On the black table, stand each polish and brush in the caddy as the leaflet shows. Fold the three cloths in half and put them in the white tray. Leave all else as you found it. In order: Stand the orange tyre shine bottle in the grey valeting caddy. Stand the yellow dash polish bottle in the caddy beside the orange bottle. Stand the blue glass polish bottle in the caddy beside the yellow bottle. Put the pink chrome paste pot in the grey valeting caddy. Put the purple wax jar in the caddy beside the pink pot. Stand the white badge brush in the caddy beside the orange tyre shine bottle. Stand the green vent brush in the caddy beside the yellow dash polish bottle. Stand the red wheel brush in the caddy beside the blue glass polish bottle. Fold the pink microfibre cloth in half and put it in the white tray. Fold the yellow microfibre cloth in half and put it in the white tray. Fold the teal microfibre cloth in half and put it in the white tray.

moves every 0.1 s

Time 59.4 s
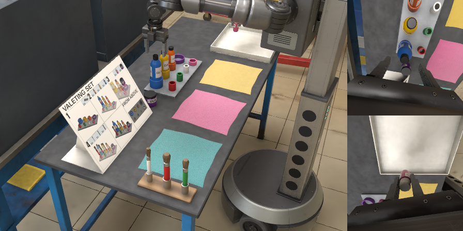C537 R584737765500600499598500482028e620638804 L478728667499600500590501457076e499639614

L493486464500501499500e501489467
L492497456500501499505
L491504452
L491505453
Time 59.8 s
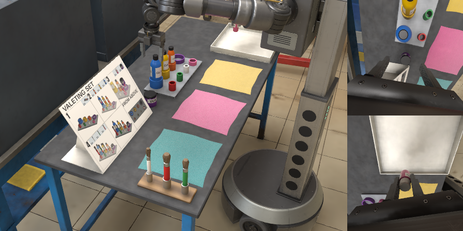C537 R584737765500600500598500482028e620638804 L475726651500600501590500456081e499637600

L492509456499501500500
L493516461
L495529474
L498540488e498519495
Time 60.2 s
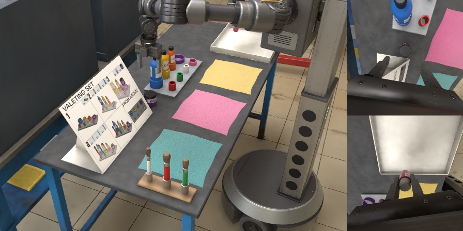C537 R584737765500600500598500482028e620638804 L473734637500600500590500456081e500641588

L499547497
L500547501
L500548501
L501546500501500500500
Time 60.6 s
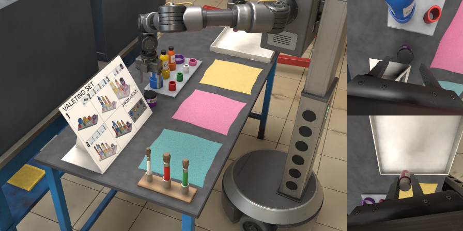C537 R584737765500600499598500482028e620638804 L473753637500600500590500456081e499651591

L500543499
L500539500
L500530501
L501520501
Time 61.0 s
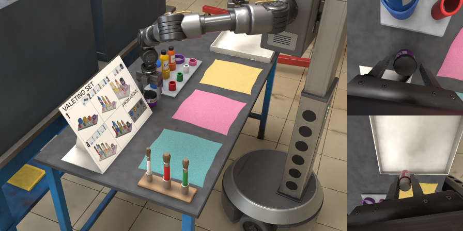C537 R584737765500600500598500482028e620638804 L473767637500600500590500456081e498661594

L500509500
hold
hold
hold
L500500500500500500495
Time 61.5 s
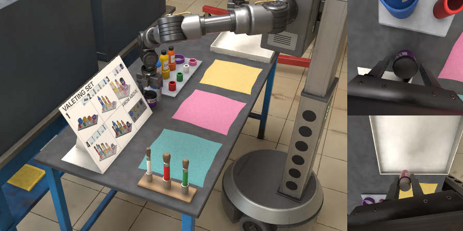C537 R584737765500600500598500482028e620638804 L473769637500600500590500456081e498663594

hold
L501500500500500500495
L501500500500500500495
hold
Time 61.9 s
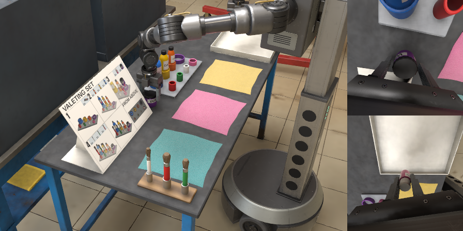C537 R584737765500600499598500482028e620638804 L473769637500600500590500455071e498663594

L500500500500500500495
hold
L500500500500500500495
hold
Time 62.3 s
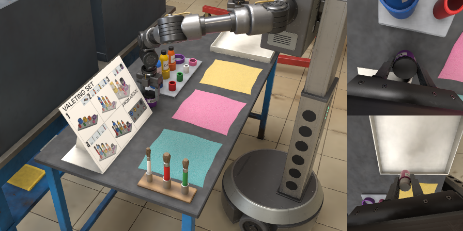C537 R584737765500600499598500482028e620638804 L473769637500600500590500456061e498663594

L500499500500500500495
hold
L500499500500500500495
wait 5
R496501497500501500500
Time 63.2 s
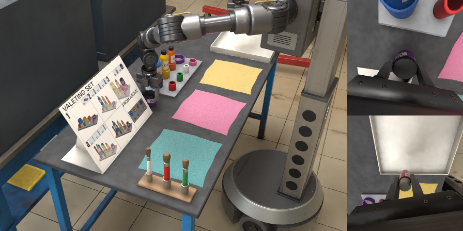C537 R584737765500600500598500482028e620638804 L473769637500600500590500455058e498663594

R491502493500502500500
R482503487500503500500
R475504482500504500500
R469505477500505500500
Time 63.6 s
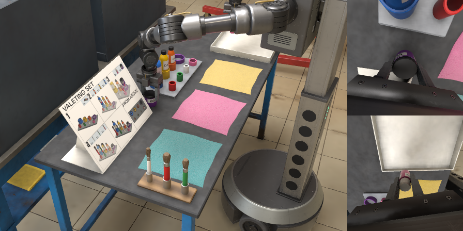C537 R578739761500600499598500478028e613639801 L473769637500600500590500456058e498663594

R466506475500506500500
R465506474500506501500
R465507474500507501500
R465507474500507501500e465505471
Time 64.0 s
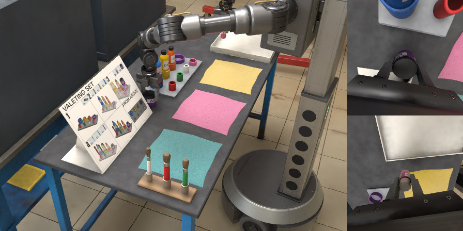C537 R566741752500600500596500471028e599642792 L473769637500600500590500456058e498663594

R464507474500507500500
R464506474500506500500
R465506474500506500500
R465506475500506501500
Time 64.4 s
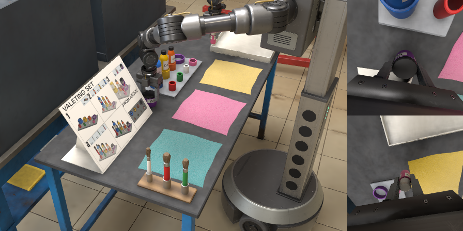C537 R550744741501600500592499462028e586645780 L473769637500600500590500456058e498663594

R466507474500506501500
R465506474500506501500
R465507474501507500500
R465508474501507500500
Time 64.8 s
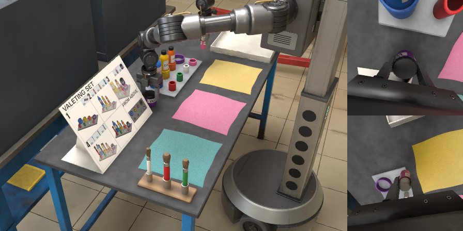C537 R536747731501600500589499454028e576649767 L473769637500600500590500455058e498663594

R467510476500507501500
R474518481500505501500
R482524488
R492523494
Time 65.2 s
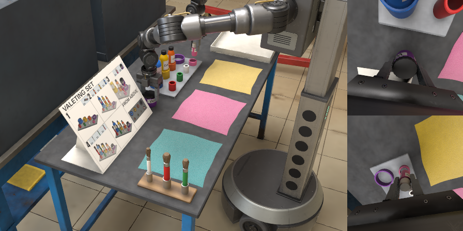C537 R526753723501600500585500448028e570655754 L473769637500600500590500456058e498663594

R497516498
R500509500
hold
hold
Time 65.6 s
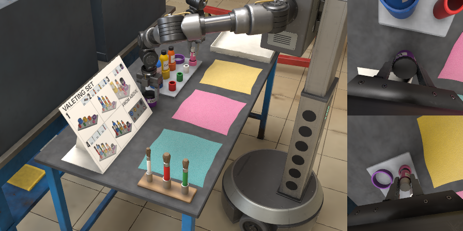C537 R525758722500600500585500448028e569659752 L473769637500600500590500455058e498663594

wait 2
R500500500
R499501500
R499502500
R500503500
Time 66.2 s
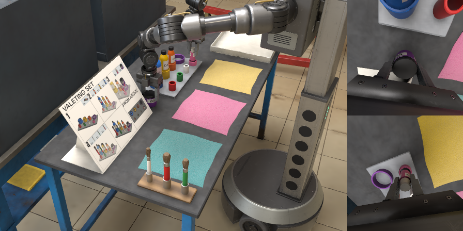C537 R524758722500600500585500448028e569659752 L473769637500600500590500456058e498663594

R500504500
R500505500
R500506500
R500506500
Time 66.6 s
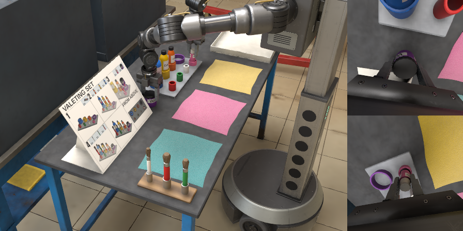C537 R524760722500600500585500448028e569661751 L473769637500600500590500456058e498663594

R501506500
R501506500
R501506500
R500506501
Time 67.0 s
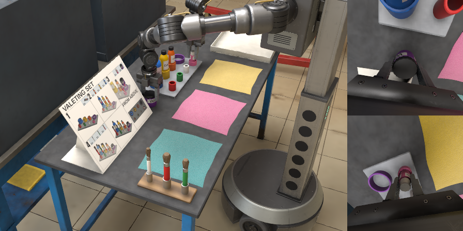C537 R524762722500600500585500448028e569662751 L473769637500600500590500456058e498663594

R500506501
R500505500
R500503500
R500502500
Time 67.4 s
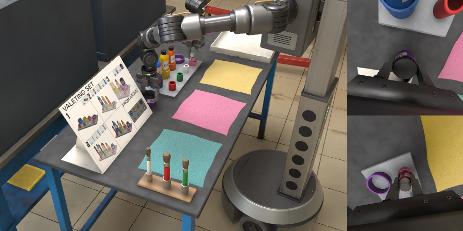C537 R524765722500600500585500448028e569664750 L473769637500600500590500456058e498663594

R501502500
R501503500
R500500500
hold
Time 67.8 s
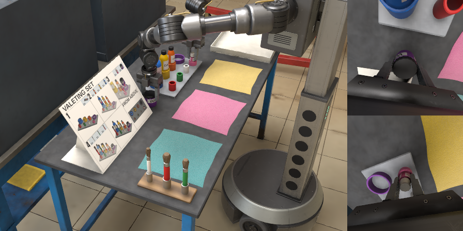C537 R524765722500600500585500448028e569664750 L473769637500600500590500456058e498663594

hold
hold
hold
hold
R501500500500500500522
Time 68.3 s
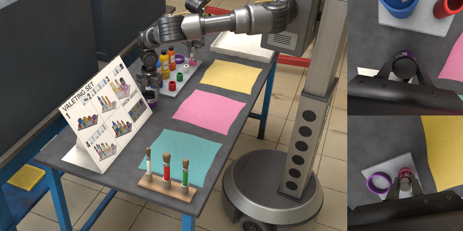C537 R524765722500600500585500448028e569664750 L473769637500600500590500455058e498663594

hold
hold
hold
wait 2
R500494500
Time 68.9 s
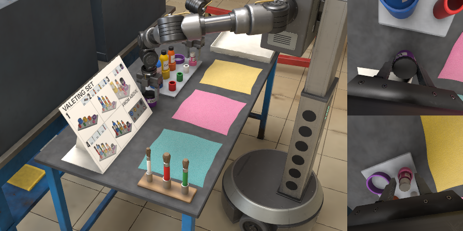C537 R524765722500600500585500448050e569664750 L473769637500600500590500456058e498663594

R500487500
R500475500
R502468501
R508465505500502500500
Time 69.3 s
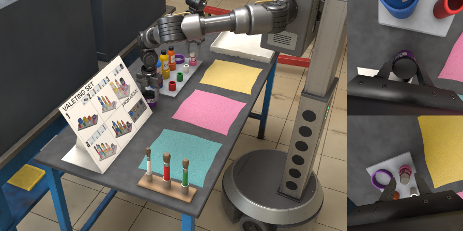C537 R524757722500600500585500448050e569658752 L473769637500600500590500456058e498663594

R513468509500505500500
R515478511500510500500
R515488511500514500500
R518494513499517499500
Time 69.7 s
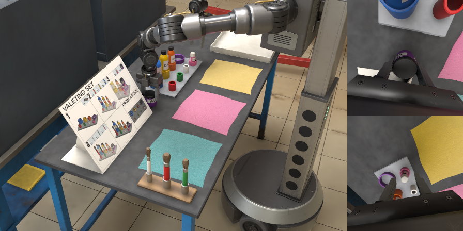C537 R529748726499600500579501438050e573652760 L473769637500600500590500455058e498663594

R522495516499518499503
R524495518500518500500
R525495518500518500500
R525495518500519500500
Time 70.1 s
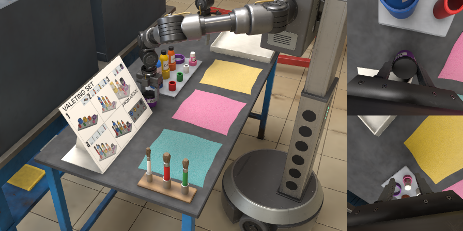C537 R538746733499600500561500421053e579652771 L473769637500600500590500456058e498663594

R525495517500519499500e516493522
R525495517500518499500
R525494517500518500500
R525494518500518500500
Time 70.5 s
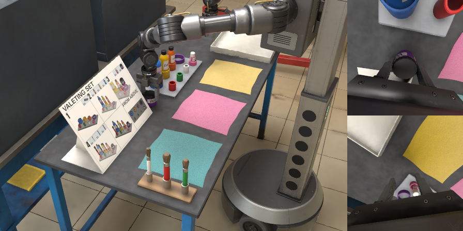C537 R548743739500600500539500408053e586650780 L473769637500600501590500455058e498663594

R524495518500518500503e519493520
R524495518500518500500e520491520
R524494517500518500500
R525494517500518499500
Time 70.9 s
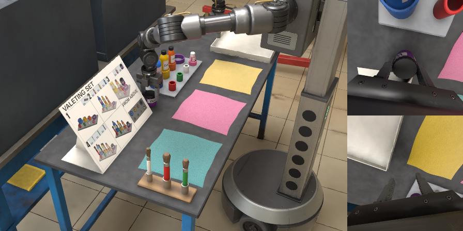C537 R557741746499600500516500401056e594647788 L473769637500600500590500455058e498663594

R525494518500518499500
R525495518500518500500
R524495518500518500500
R525495518500518500500e524490516
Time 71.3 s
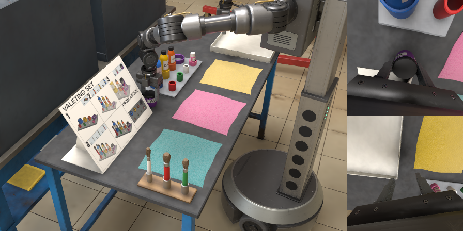C537 R567739753499600500491500400056e603647796 L473769637500600500590500455058e498663594

R524494517500518500500e523484513
R524494517500518500500e524486513
R525495517500518499503e525493513
R525495518500518499500
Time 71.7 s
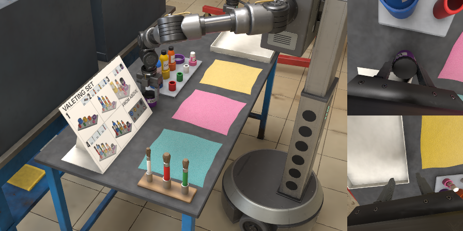C537 R576737760499600500467500406056e612642801 L473769637500600500590500456058e498663594

R525495518500518500500
R524494518500518500500
R525494517500518500500
R525494517500518500500
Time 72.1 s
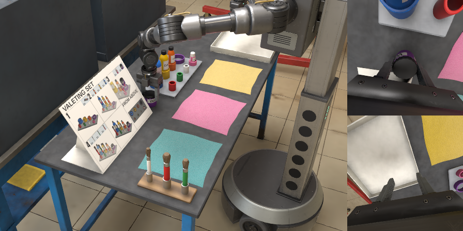C537 R586735767500600500445500417059e624641807 L473769637500600500590500456058e498663594

R524495517500518500500
R522495517500517499500
R520496515500515499500
R515497511500511500500
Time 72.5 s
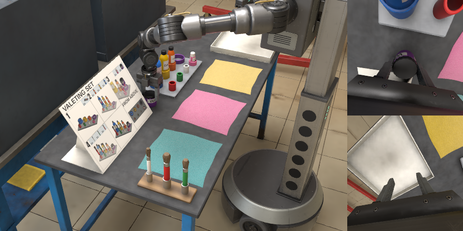C537 R595733773500600500427500431059e636641810 L473769637500600500590500456058e498663594

R511498507500507500500
R506498503500504500500
R502499501
hold
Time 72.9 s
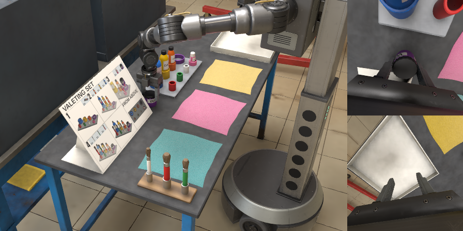C537 R598732775500600500422500437059e641641811 L473769637500600500590500456058e498663594

hold
L500494500
L500487500
L500476500
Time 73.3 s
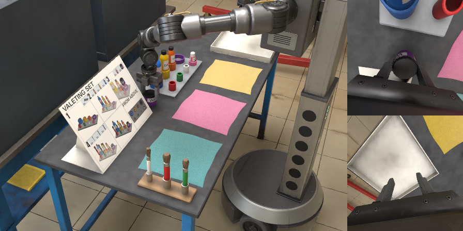C537 R597733775500600500422500437059e640641811 L473767637500600500590500455058e498662594

L501466500
L501458499
L501454500
L500452500e502470493
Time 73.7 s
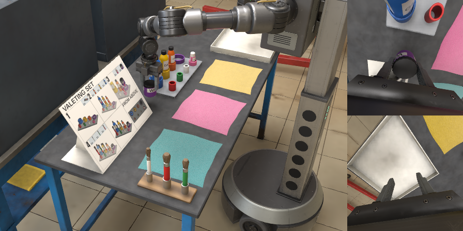C537 R597733775500600500423500437059e640641811 L473752637500600501590500456058e499653590

L500452500e503470494
L500452500e504471494
L500453500e505473494
L501452503e505471499
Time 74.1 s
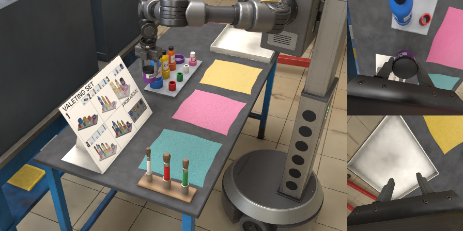C537 R597733775500600500423500437059e640641811 L473733637500600501590500455058e500642587

L503455507e505468505
L507463518500499500500e503472515
L510472530500497500500e501479523
L513484539500496500500e499486532
